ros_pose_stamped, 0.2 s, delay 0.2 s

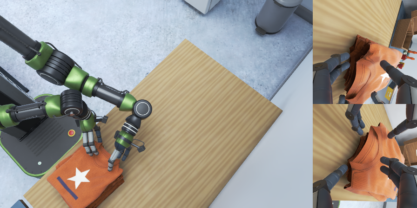R 525 197 92, 65 -39 -66, 41 -55 73, 73, tips 0 -48 145, 12 42 147, -12 42 147. L 630 207 93, 17 -69 -71, 12 -70 71, 68, tips 0 43 146, 12 -42 147, -12 -41 147. Base. Camera 830 215 1102, -23 26 -94, 74 67 1
right_pose: {position: {x: 0.5249, y: 0.1970, z: 0.0918}, orientation: {x: 0.844, y: 0.340, z: 0.250, w: 0.332}}
right_gripper: {position: 0.0727}
right_thumb: {thumb_x: 0.0000, thumb_y: -0.0479, thumb_z: 0.1451}
right_index: {index_x: 0.0115, index_y: 0.0419, index_z: 0.1465}
right_middle: {middle_x: -0.0115, middle_y: 0.0420, middle_z: 0.1469}
left_pose: {position: {x: 0.6296, y: 0.2073, z: 0.0933}, orientation: {x: 0.920, y: 0.087, z: 0.056, w: 0.378}}
left_gripper: {position: 0.0676}
left_thumb: {thumb_x: 0.0000, thumb_y: 0.0431, thumb_z: 0.1456}
left_index: {index_x: 0.0115, index_y: -0.0420, index_z: 0.1467}
left_middle: {middle_x: -0.0115, middle_y: -0.0413, middle_z: 0.1465}
base: {forward: 0.0000, left: 0.0000, turn_left: 0.000}

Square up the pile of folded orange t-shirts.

right_pose: {position: {x: 0.5245, y: 0.2166, z: 0.1020}, orientation: {x: 0.883, y: 0.301, z: 0.294, w: 0.210}}
right_gripper: {position: 0.0717}
right_thumb: {thumb_x: 0.0000, thumb_y: -0.0449, thumb_z: 0.1458}
right_index: {index_x: 0.0115, index_y: 0.0431, index_z: 0.1465}
right_middle: {middle_x: -0.0115, middle_y: 0.0432, middle_z: 0.1469}
left_pose: {position: {x: 0.6325, y: 0.2373, z: 0.1092}, orientation: {x: 0.938, y: 0.084, z: 0.063, w: 0.330}}
left_gripper: {position: 0.0702}
left_thumb: {thumb_x: 0.0000, thumb_y: 0.0436, thumb_z: 0.1455}
left_index: {index_x: 0.0115, index_y: -0.0432, index_z: 0.1467}
left_middle: {middle_x: -0.0115, middle_y: -0.0425, middle_z: 0.1465}
